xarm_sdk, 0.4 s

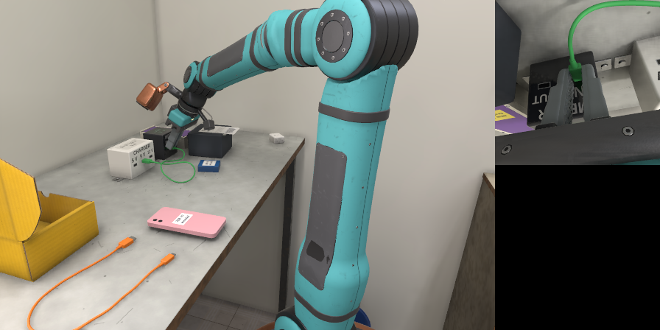R 507 -389 909, 48 -8 -88, 17 99 0, 11. Base. Camera 109 602 1248, 15 -92 -36, -99 -17 1
arm.set_servo_cartesian([506.8, -388.9, 908.6, 179.8, 28.9, 170.0])
arm.set_gripper_position(87)
base.move(0.0, 0.0, 0.0)

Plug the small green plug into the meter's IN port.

arm.set_servo_cartesian([505.7, -389.0, 908.2, 179.9, 28.5, 170.1])
arm.set_gripper_position(164)
